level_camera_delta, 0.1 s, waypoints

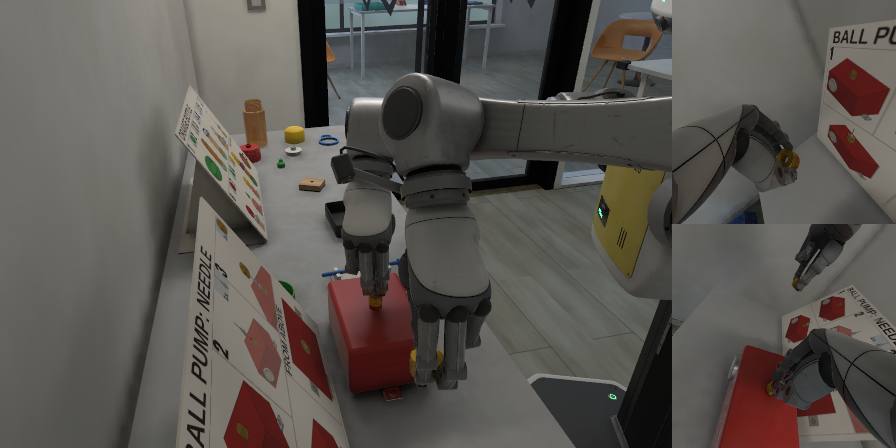R 46 417 574, 0 100 0, -17 0 -98, 2, tips 17 39 134, 26 58 135, 7 57 135, -11 47 61. L 79 342 346, 0 100 0, -9 0 100, 24, tips 15 -29 135, 26 -69 136, 7 -69 135, -11 -46 60. Base. Camera 546, -1 48 88, 100 3 0

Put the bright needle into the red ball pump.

R500505500500500500498t498510497i498496499m500497499r500500500 L500499501500501500486t503486497i499508498m500504499r500501501 B500500500
